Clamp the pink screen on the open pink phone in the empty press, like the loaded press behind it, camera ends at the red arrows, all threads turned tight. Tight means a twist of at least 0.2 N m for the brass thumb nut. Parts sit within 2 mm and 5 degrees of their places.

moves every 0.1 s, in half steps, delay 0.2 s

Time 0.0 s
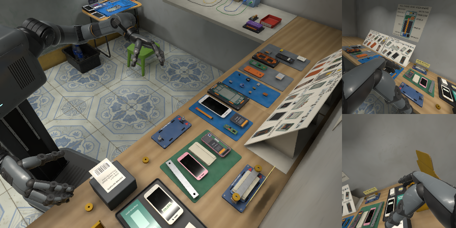C548 R429632324579547539544501410096t517487622i529606624m506607625r482607621e299630298 L475638452510561421400507493096t517513622i529394624m506393625r482393621e379652531

hold
R500496500 L500496500
R500484500e500484500 L500484500e500484500
R500468500e500468500 L500468500e500468500
R500454500e500456500 L500456500e500456500
R498448501e502452499 L498448501e503452501
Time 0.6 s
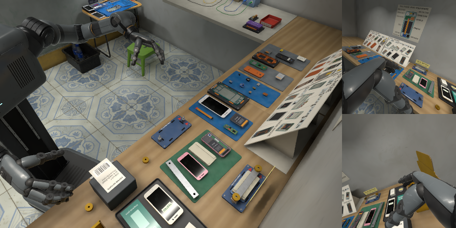C548 R429629324579547539544501410096t517487622i529606624m506607625r482607621e299629298 L475636452510561421400507493096t517513622i529394624m506393625r482393621e379651531

R500448500e502452499 L498448501e503452501
R500454500e500456500 L500452500e503456501
R500458500e500458500 L500458500e500458500
R500460500e500458500 L500458500e500458500
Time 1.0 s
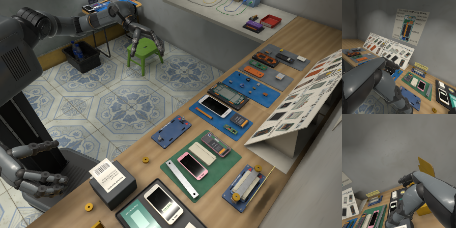C548 R429618324579547539544501410096t517487622i529606624m506607625r482607621e299619298 L475625452510561421400507493096t517513622i529394624m506393625r482393621e379641531

R500460500e500458500 L499460498e500458500
R500460500e498460501 L500460500e500460500
R500462500e498462501 L500462500e499462498
R500468500e496464502 L500468500e495462498
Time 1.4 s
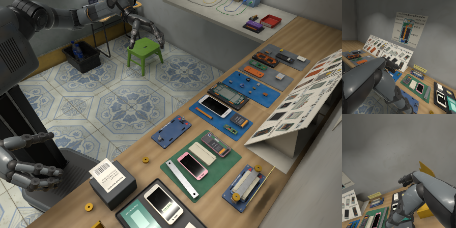C548 R429609324579547539544501410096t517487622i529606624m506607625r482607621e299610298 L475616452510561421400507493096t517513622i529394624m506393625r482393621e379632531

R500482500e496476502 L500482500e495474498
hold
hold
hold
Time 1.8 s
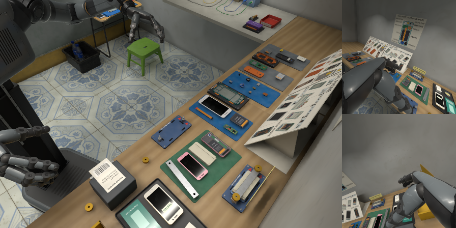C548 R429604324579547539544501410096t517487622i529606624m506607625r482607621e299603298 L475611452510561421400507493096t517513622i529394623m506393625r482393621e378624531

R500498500
hold
B504500501
B513500502
B526500504
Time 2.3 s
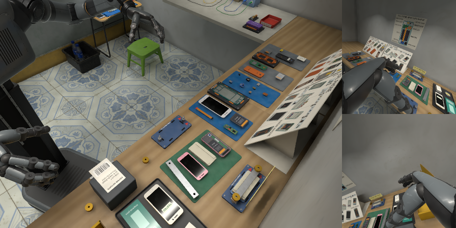C548 R429604324579547539544501410096t517487622i529606624m506607625r482607621e299603298 L475611452510561421400507493096t517513622i529394623m506393625r482393621e378625531

B538500507
B549500509
B557501511
B563501512
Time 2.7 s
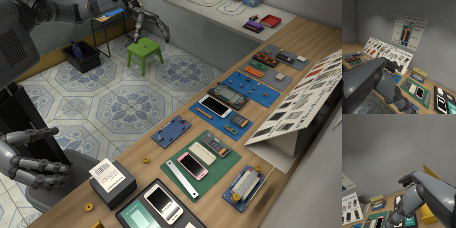C548 R438603322579547540545500411096t517487622i529606624m506607625r482607621e309603294 L483610450511561421401508492096t517513622i529394623m506393625r482393621e386625527

B564501511
B563501509
B559501509
B553500509
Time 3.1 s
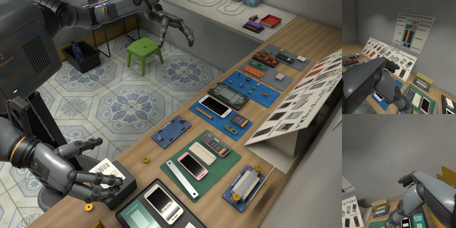C548 R466604315577547542548501412096t517487622i529606624m506607625r482607621e337603284 L507611445513561422401507489096t517513622i529394623m506393625r482393621e407625519

B544500506
B533500506
B520500505
hold
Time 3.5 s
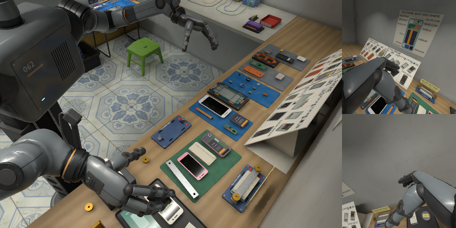C548 R491604309576547544550501413096t517487622i529606623m506607625r482607621e362603275 L528611440515561422401507486096t517513622i529394623m506393625r482393621e426625512

hold
hold
hold
hold
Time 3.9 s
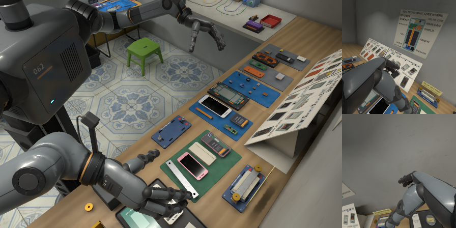C548 R496604308576547545551501414096t517487622i529606623m506607625r482607621e368603273 L532611440516561422401507486096t517513622i529394623m506393625r482393621e429625511

hold
hold
hold
hold
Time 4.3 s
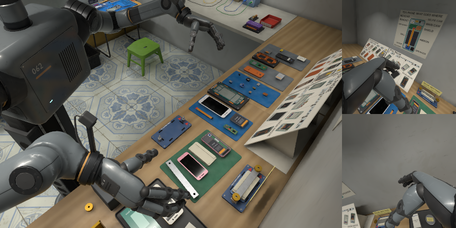C548 R496604308576547545551501414096t517487622i529606623m506607625r482607621e367603273 L532611440516561422401507485096t517513622i529394623m506393625r482393621e429625511

B496500505
B485500515
B472499530
R490494508 L488496509 B459498544
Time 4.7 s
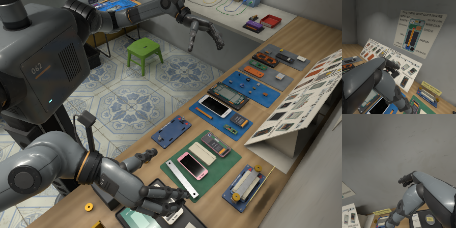C548 R495604309576547545551501414096t517487622i529606623m506607625r482607621e367603273 L531611440516561422401507485096t517513622i529394623m506393625r482393621e428625511

B449497555
R490494507 B442497560
B438496564
L499498496 B437496564
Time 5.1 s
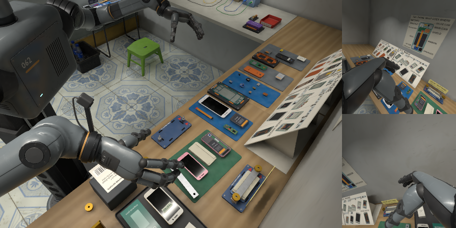C548 R490604327570547554561501421096t517487622i529606623m506607625r482607621e368603276 L510611462525561425404507474096t517513622i529394623m506393625r482393621e400625520

B439496562
B445497555
B453498547
B465499535
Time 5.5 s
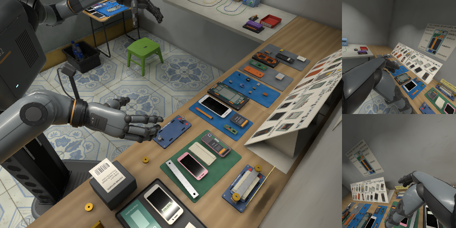C548 R476604355558547566575501434096t517487622i529606623m506607625r482607621e366603282 L470611492539561431411507456096t517513622i529394623m506393625r482393621e351625527

B477499522
R510506495 L512504495 B491500510
L512504495 B504500505
B516500510
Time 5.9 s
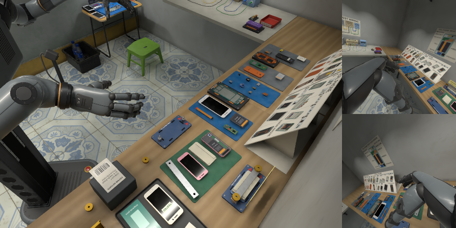C548 R464603371551547572582500443096t517487622i529606623m506607625r482607621e365603285 L442610505547560436416508446096t517513622i529394623m506393625r482393621e321625526

R508502501 B526500520
L506504504 B536501531
R506502505 B546502538
B554502543
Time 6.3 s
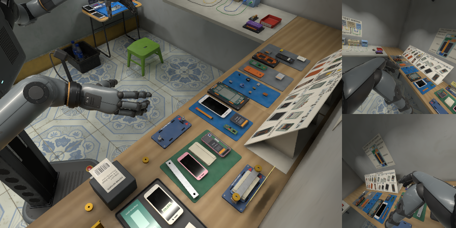C548 R471604373549547574583501445096t517487622i529606623m506607625r482607621e372603286 L446610507549561437418507444096t517513622i529394623m506393625r482393621e324625527

R507502505 L505502505 B559502543
B564503546
B567503550
B569503551
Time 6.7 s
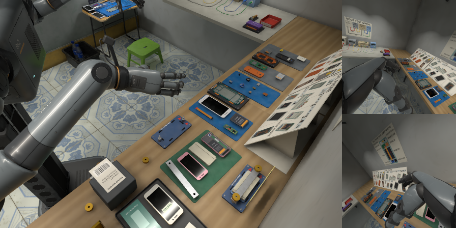C548 R497604394540547579589501455096t517487622i529606623m506607625r482607621e409603295 L456611524555561443425507434096t517513622i529394623m506393625r482393621e332625528

B567503549
B566503549
B562503545
B555503540
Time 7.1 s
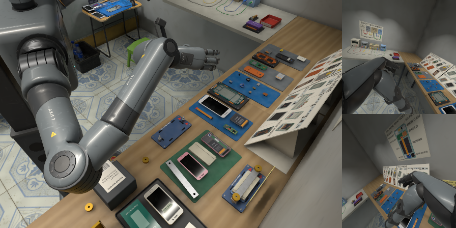C548 R526604424527547584595501469096t517487622i529606623m506607625r482607621e453603313 L466611547563561452435507424096t517513622i529394623m506393625r482393621e342625532

B547502534
L495498497 B539502527
B530501519
R496498495 B519501512
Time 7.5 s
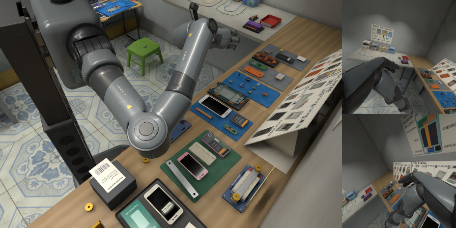C548 R546604453516547587598501481096t517487622i529606623m506607625r482607621e488603333 L471611567569561460446507416096t517513622i529394623m506393625r482393621e350625537

R495498493 L497496494 B509501504
B502501497
L494496494 B499501488
B499501479
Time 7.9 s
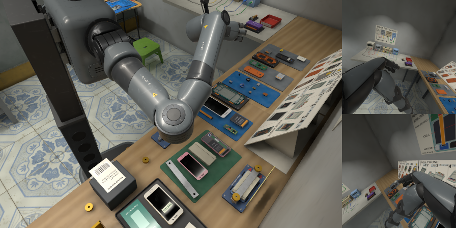C548 R553605464513547587599501485096t517487622i529606623m506607625r482607621e500603341 L474611575570561463449507414096t517513622i529394623m506393625r482393621e354625539

B500501470
R504502500 L506502501 B500501462
B500501453
L502498496 B500501445
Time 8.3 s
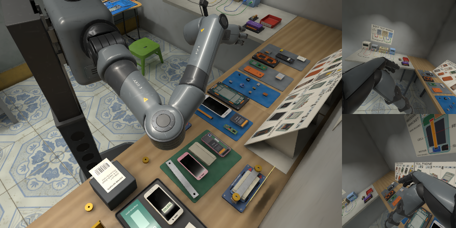C548 R553604455518547586598500480096t517487622i529606623m506607625r482607621e494603337 L480611570568561460445507417096t517513622i529394623m506393625r482393621e359625542

R498498495 B500501439
B500501433
B500501429
B501501424
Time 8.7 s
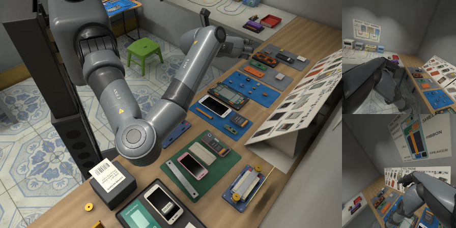C548 R555604432531547583594501465096t517487622i529606623m506607625r482607621e477603325 L501611558561561449432507427096t517513622i529394623m506393625r482393621e377624549

L502500498 B501501421
B500501417
B500501416
B501501416
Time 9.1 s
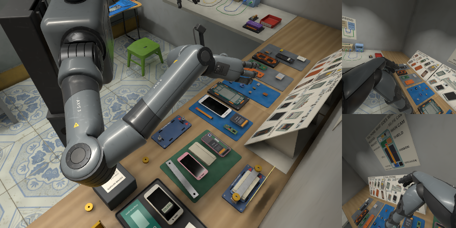C548 R551604401548547574584501445096t517487622i529606623m506607625r482607621e451603313 L526611535548561437418507444096t517513622i529394623m506393625r482393621e403624554

B501501416
R500500500 B501501418
B501501420
B501501425
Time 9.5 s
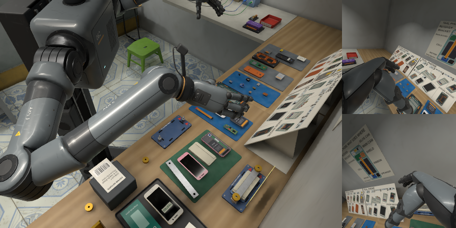C548 R537604368565547560567501426096t517487622i529606623m506607625r482607621e419603307 L546611504532561427406507465096t517513622i529394623m506393625r482393621e432624553

B500501429
B501501435
L499500503 B501501441
B501501449
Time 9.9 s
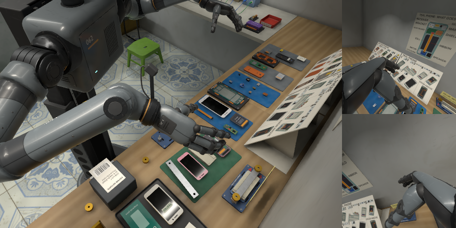C548 R519604341577547544549501413096t517487622i529606623m506607625r482607621e390603309 L558611471514561422401507487096t517513622i529394623m506393625r482393621e457624545

R503500501 B501501456
L499500503 B501501465
R501500502 B501501472
L499500503 B500501481
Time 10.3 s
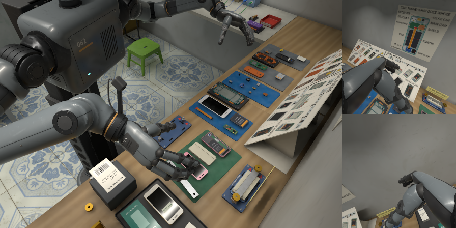C548 R502604325583547531535501406096t517487622i529606623m506607625r482607621e370603314 L562611448502561421400507503096t517513622i529394623m506393625r482393621e474624536

R502500503 B500501491
L499500503
R501498502
L501500502
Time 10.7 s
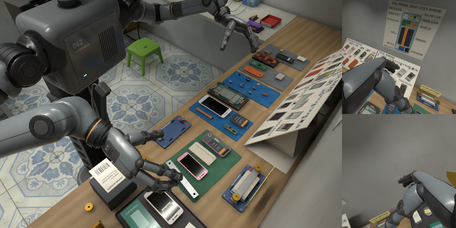C548 R495604320584547526529501404096t517487622i529606623m506607625r482607621e363603316 L562611439497561421401507510096t517513622i529394623m506393625r482393621e480624532

hold
hold
hold
B500500500
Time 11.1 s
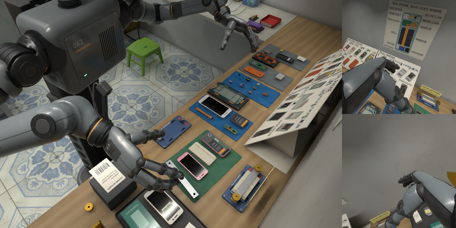C548 R496604320584547526529501404096t517487622i529606623m506607625r482607621e363603316 L562611440497561421401507509096t517513622i529394623m506393625r482393621e479624533

R502500506503498498500
R504500517509496496500
R506498530520492491500e499510503
R507494546531488486500e499518506
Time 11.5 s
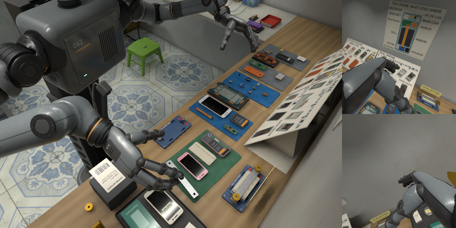C548 R496604321584546527529501404096t517487622i529606623m506607625r482607621e363603316 L562611440497561421401507509096t517513622i529394623m506393625r482393621e479624533

R509488559542484483500e503522505
R508478569553482478500e503528508
R506466576564480473500e501536512
R500450575573480469500e500542514
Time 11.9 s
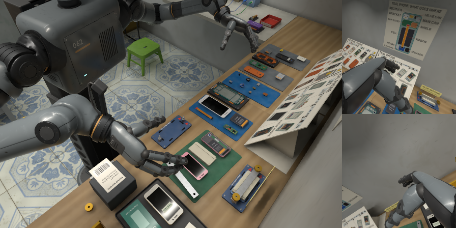C548 R498602331585531542538519409096t517487622i529606623m506607625r482607621e364607317 L562611440497561421401507509096t517513622i529394623m506393625r482393621e479624533

R495434567585480464500e500546517
R489418551595482462500e501550519
R480408528607482461500e504554524
R473402499616484460500e505558528
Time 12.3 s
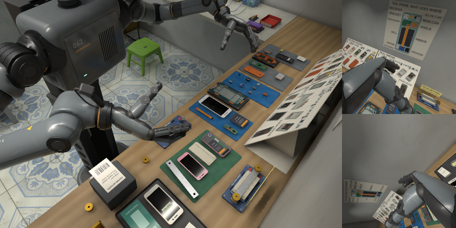C548 R498590347579485559557551436096t517487622i529606623m506607625r482607621e364615320 L562611440497561421401507509096t517513622i529394623m506393625r482393621e479624533

R467408462624488459500e506560534
R463424428633490460500e508562540
R463454397637492463500e512564545
R468492374643496465500e514566549
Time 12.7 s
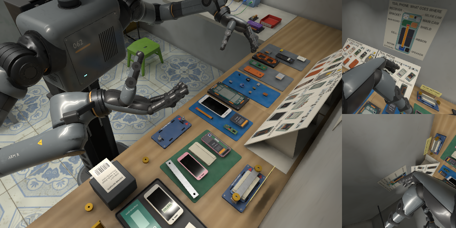C548 R491568346560425527579561494096t517487622i529606623m506607625r482607621e365626325 L562611440497561421401507509096t517513622i529394623m506393625r482393621e480625533

R473538364647498470500e516564552
R482590367647502477500e516558555
R489630389647504482500
R499666421648504486500
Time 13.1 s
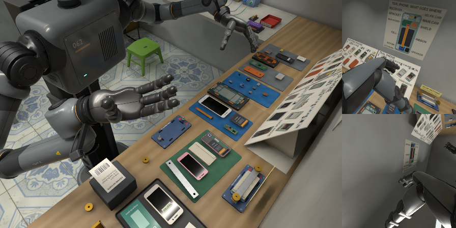C548 R484565317541428444588517543096t517487622i529606623m506607625r482607621e367638334 L562611440497561421401507509096t517513622i529394623m506393625r482393621e479625533

R506690462645504493500e520548561
R512700507638502500500e520544561
R515694550631500508500e519536557
R514676588623498513500e520528554
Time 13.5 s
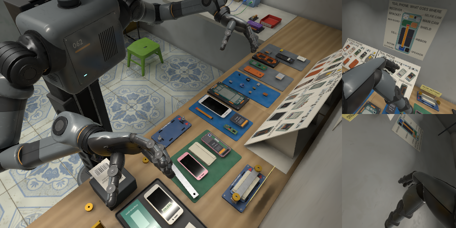C548 R483601298536512407588464530096t517487622i529606623m506607625r482607621e370649347 L562611440497561421401507509096t517513622i529394623m506393625r482393621e479624533

R511652619614494519500e519524553
R505624635604490521500e518522548
R499594644592488522500e519520545
R493568643581486522500e518516541
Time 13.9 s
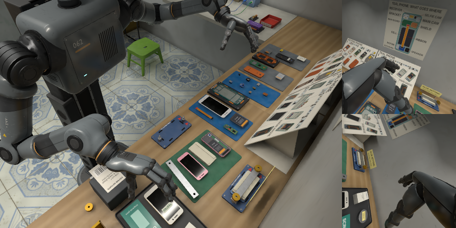C548 R486642317532583454592461495096t517487622i529606623m506607625r482607621e374655359 L562611440497561421401507509096t517513622i529394623m506393625r482393621e479624533

R489546633569484523500e518512536
R485526617558484521500e517508532
R484514601548484518500e515506529
R485506581539486515500e513504523
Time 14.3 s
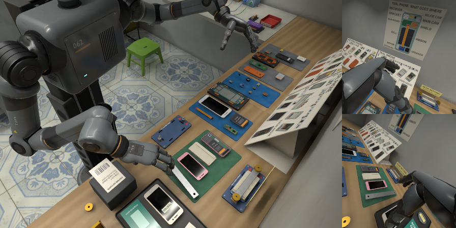C548 R484659349518597514598484487096t517487622i529606623m506607625r482607621e377659369 L562611440497561421401507509096t517513622i529394623m506393625r482393621e480625533

R487500559530488511500e510504515
R491498540517492508500e507502510
R495498521509496503500
R498500508504498502500
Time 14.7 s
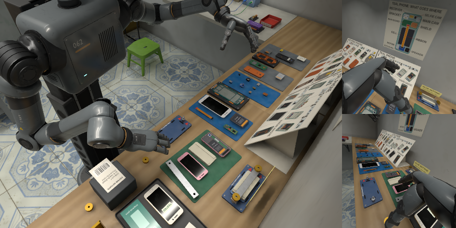C548 R480660369504590543600498494096t517487622i529606623m506607625r482607621e380660374 L562611440497561421401507509096t517513622i529394623m506393625r482393621e479624533

R500500500
hold
hold
hold
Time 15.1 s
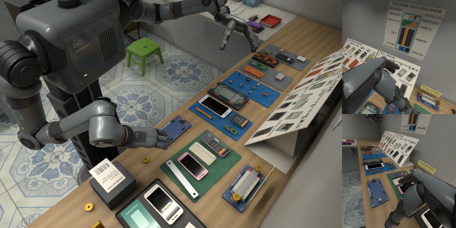C548 R480660372501588547600500497096t517487622i529606623m506607625r482607621e380660375 L562611440497561421401507509096t517513622i529394623m506393625r482393621e479624533

L499498498498500501500
L498496494492498503500
L498494489486496507500
L497492485477496513500e495508496
L495486482468494517500e492510496
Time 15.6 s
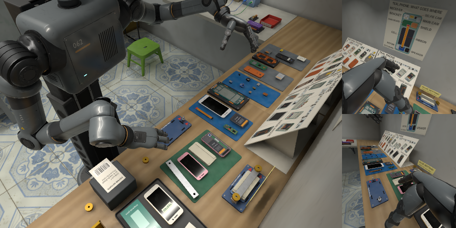C548 R480660372501588547600500497096t517487622i529606623m506607625r482607621e380660374 L562610439497559419401506508096t517513622i529394623m506393625r482393621e479625532

L495484479461492521500e491516494
L493480476455492526500e489520491
L496474476447490532500e488524489
L498470479441490538500e485526486
